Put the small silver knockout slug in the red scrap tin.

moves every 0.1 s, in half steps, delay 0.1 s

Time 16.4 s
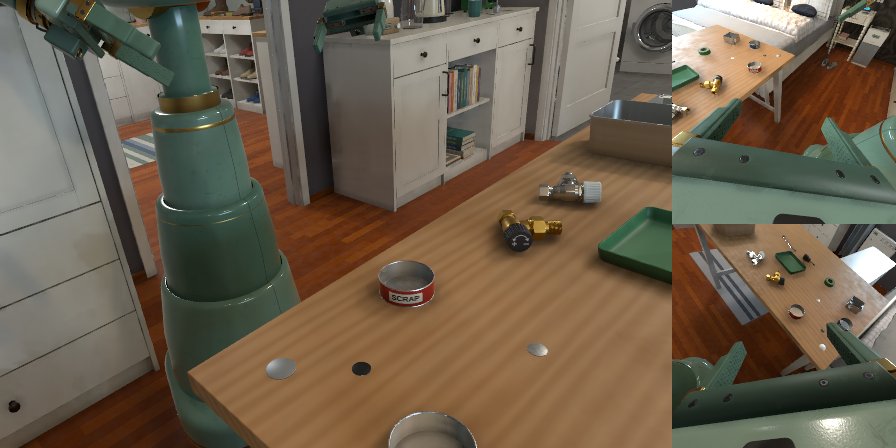C527 R449521407581558492521459411110e343467444 L507529501480544413406516529110e473477600

hold
R500502500 L500502500
R500510500e498506493 L500510500e511504506
R500520500e496516489 L500520500e517512510
R500530500e496526489 L500530500e517524510
R500538500e497534490 L500538500e514532508
R500548500e499538492 L499548502e514538505
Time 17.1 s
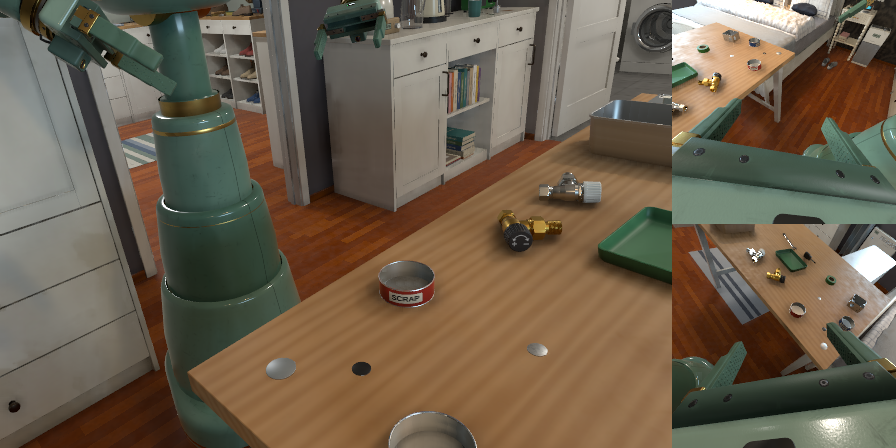C527 R449525407581558492521459411110e343470443 L507533501480544413406516529110e475480601

R500556500e500540490 L500556503e512540501
R500550500e500540493 L500552500e510540500
R500542500e499538494 L500542500e508538503
R499542502e498538496 L500540500e508538503
R499544502e499538494 L499542502e508540503
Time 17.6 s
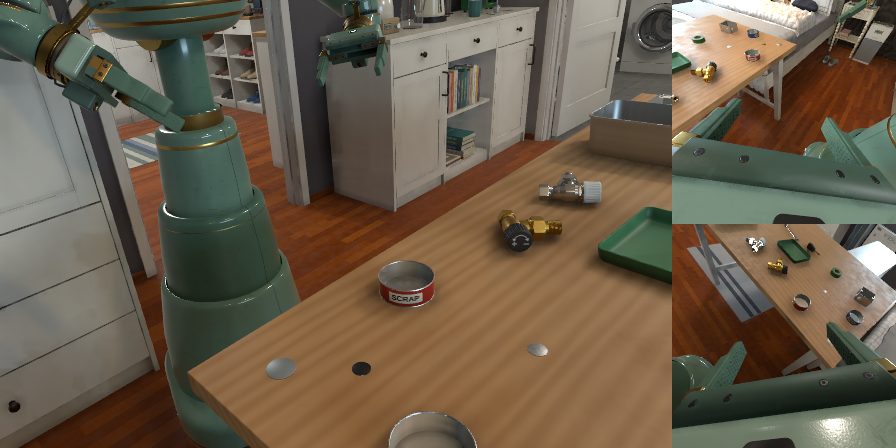C527 R449538407581558492521459411110e343481441 L507546501480544413406516529110e478490602

R500544500e499540494 L500544500e506540502
R500542500e498540496 L500542500e508540503
R500542500e500540497 L500542500e508540503
R498540499e500538497 L500540500e508538503
R500542500e501538496 L500542500e506538502
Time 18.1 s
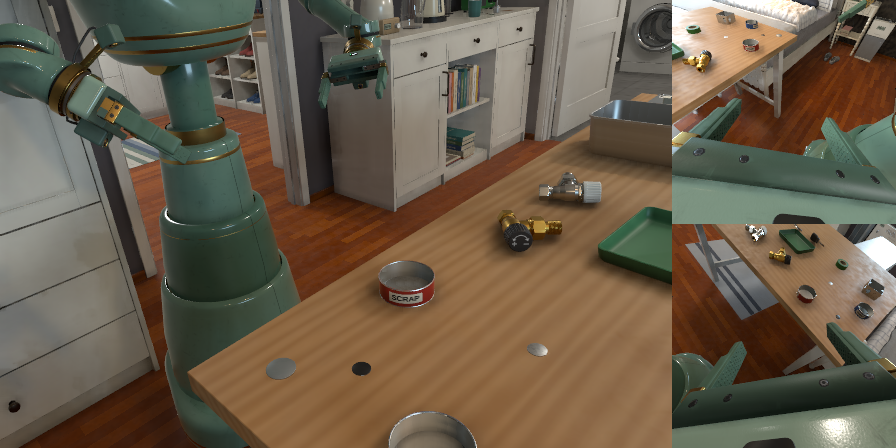C527 R449549407581558492521459411110e342491440 L507558501480544413406516529110e480500602

R500540500e501538496 L500542500e506538502
R500542500e501538496 L499542502e506540502
R500542500e501538496 L500542500e506540502
R500542500e501538496 L500542500e506540502
R500540500e500538497 L500540500e506538502
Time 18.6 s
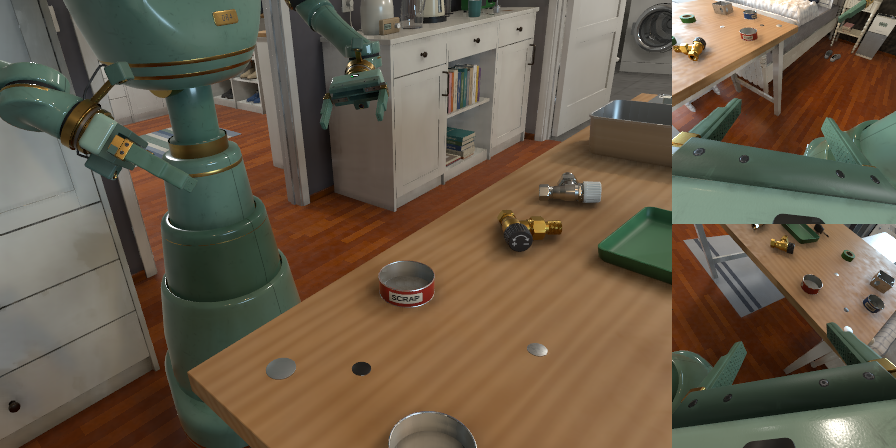C527 R449561407581558492521459411110e342501438 L507569501480544413406516529110e482511603

R500540500e501538496 L499542502e506538502
R500540500e501536496 L499542502e508538503
R500542500e499536494 L500540500e509538502
R498542499e499536494 L501538498e509538502
R498538499e498536496 L500536500e509536504
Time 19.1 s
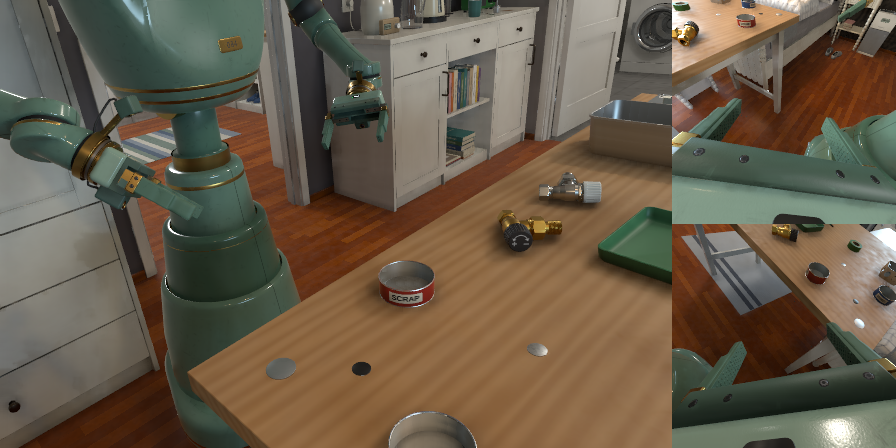C527 R449571407581558492521459411110e342511437 L507580502480544413406516529110e483521603

R500530500e497534498 L500530500e514532508
R500520500e497526498 L500522500e512524507
R500510500e498512499 L500510500e509510504
Re501502498
hold
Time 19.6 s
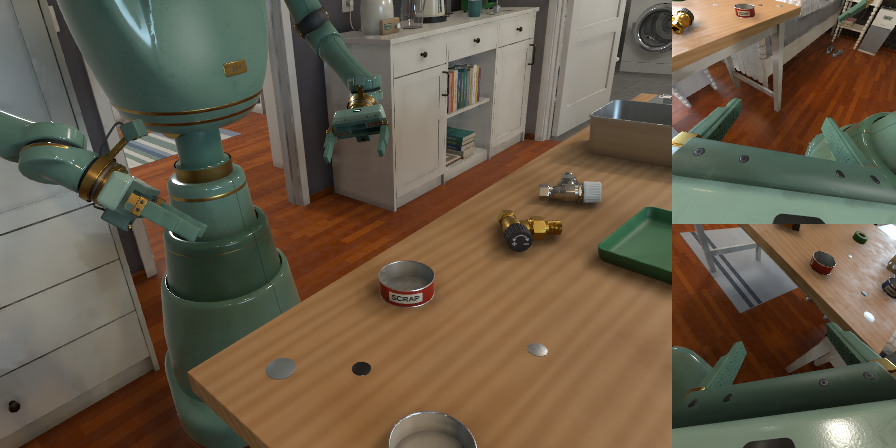C527 R449578407581558492521459411110e342518437 L507587501480544413406516529110e486527605

L500502500
hold
R502500501500500500483
R516498492496498502500
R541494476489494504465
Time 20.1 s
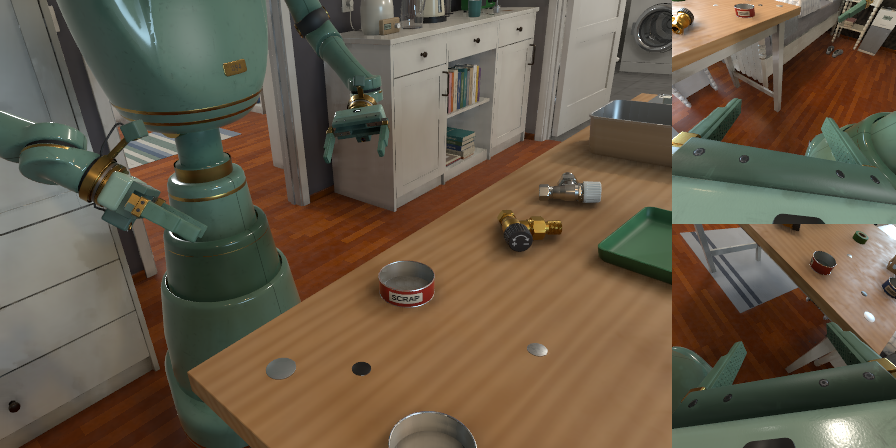C527 R449578407581558492521459411096e342518437 L507587501480544413406516529110e486527605

R564492461482490507500
R582490451477488508483
R590488447474486508500
R591488446473486510482
R591490446474486511500
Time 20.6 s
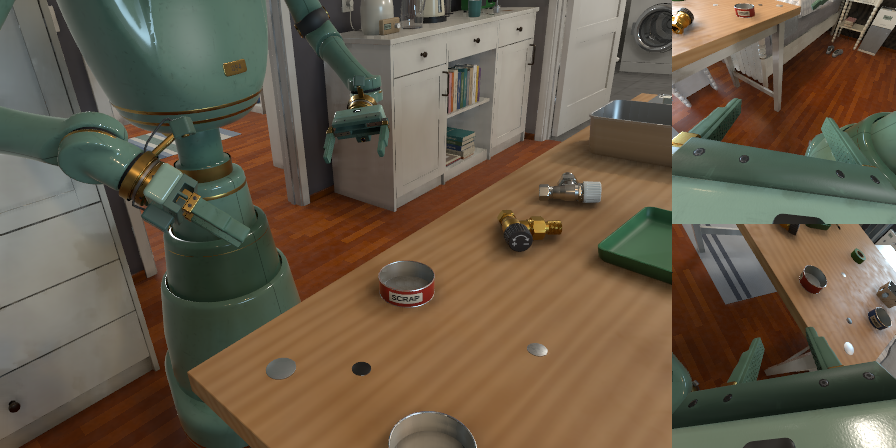C527 R468576395579561489532445423044e357528431 L507587501480544413406516529110e486527605

R591492446476486509483
R591494446474486508500
R591494446473486510477
R591496446473486510500
R591498446474486508500
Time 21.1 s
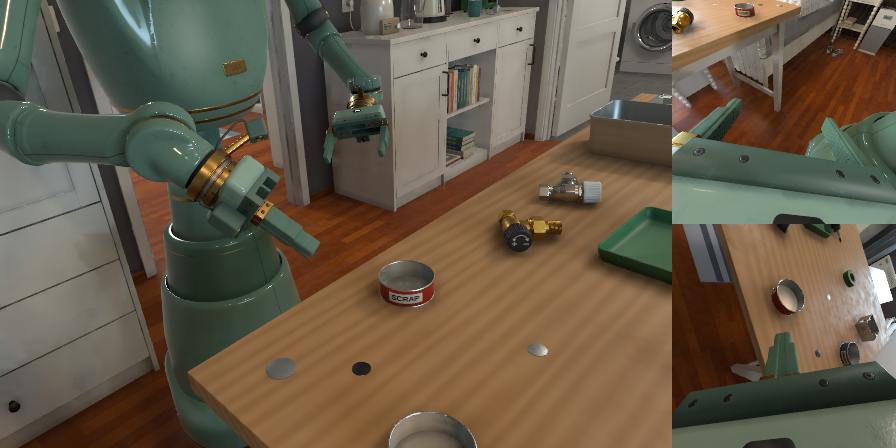C527 R492574380575564484546432443000e382533419 L507587501480545413406516529110e486527605

R592500447474486508500
R591500446473486510500
R590502447474486508500
R587504448476488509500
R578504453478490509500
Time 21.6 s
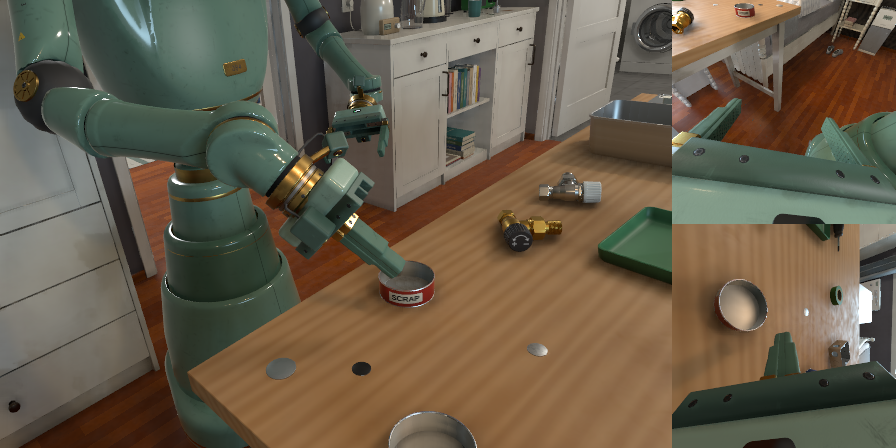C527 R516574366572565478557425466000e410529412 L507587501480545413406516529110e486527605

R562504464482492507500
R537504478488494503500
R514502491
hold
hold
